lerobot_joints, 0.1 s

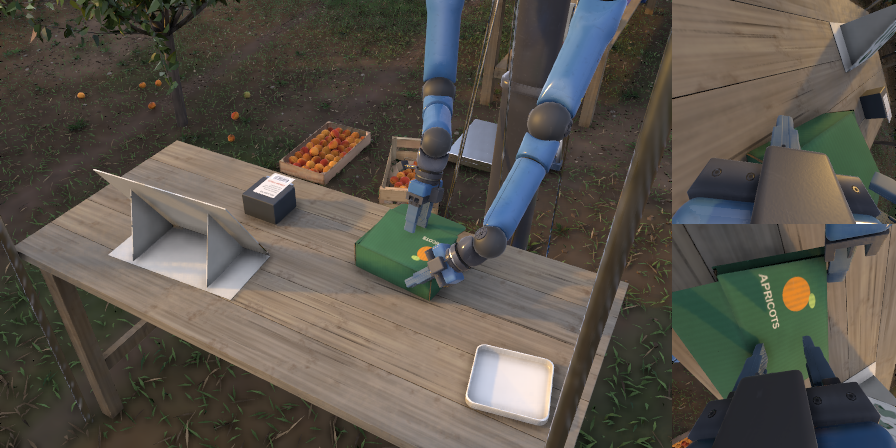R joints -28 13 88 -9 -85 -61, 536 -15 129, 32 -1 -95, 95 -3 32, 52. L joints -1 39 22 60 -51 -56, 672 58 68, 35 -68 -65, -45 -73 51, 0. Torso joints 798. Base. Camera 1661 604 1120, -62 -49 -61, -60 80 -3
{"right_j1.pos": -27.9, "right_j2.pos": 12.6, "right_j3.pos": 88.3, "right_j4.pos": -9.4, "right_j5.pos": -84.5, "right_j6.pos": -60.5, "right_grip.pos": 56, "left_j1.pos": -0.8, "left_j2.pos": 38.6, "left_j3.pos": 21.9, "left_j4.pos": 60.2, "left_j5.pos": -50.7, "left_j6.pos": -55.8, "left_grip.pos": 0, "t1.pos": 798.2, "forward.pos": 0.0, "left.pos": 0.0, "turn_left.pos": 0.0}

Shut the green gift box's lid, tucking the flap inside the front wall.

{"right_j1.pos": -30.3, "right_j2.pos": 7.2, "right_j3.pos": 92.0, "right_j4.pos": -13.7, "right_j5.pos": -77.1, "right_j6.pos": -57.3, "right_grip.pos": 56, "left_j1.pos": -0.7, "left_j2.pos": 39.0, "left_j3.pos": 21.0, "left_j4.pos": 60.6, "left_j5.pos": -50.4, "left_j6.pos": -56.5, "left_grip.pos": 0, "t1.pos": 798.3, "forward.pos": 0.1, "left.pos": -0.1, "turn_left.pos": 0.0}
